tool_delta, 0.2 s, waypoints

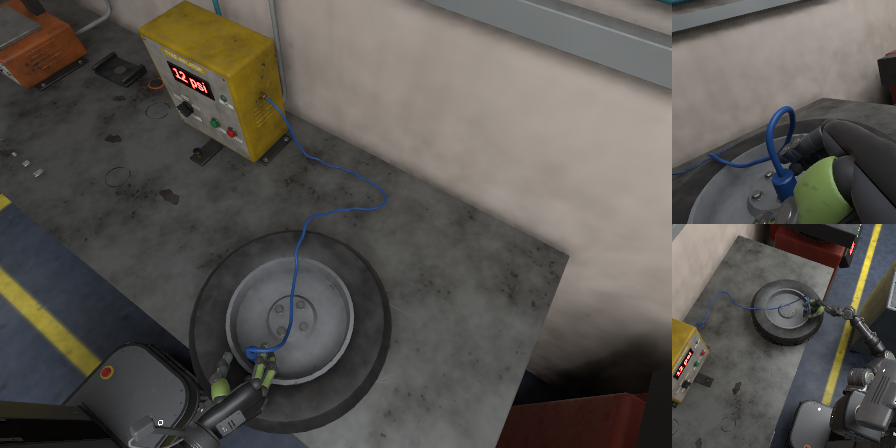R -157 671 110, -10 44 89, 98 -10 16, 53, tips 16 15 113, 26 85 113, 7 85 115, -12 46 64, -26 44 58. Camera 817, 0 87 50, 100 0 0

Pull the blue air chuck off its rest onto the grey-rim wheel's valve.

R491492473500500500499t500500500i500500500m500500500r500500500l500500499
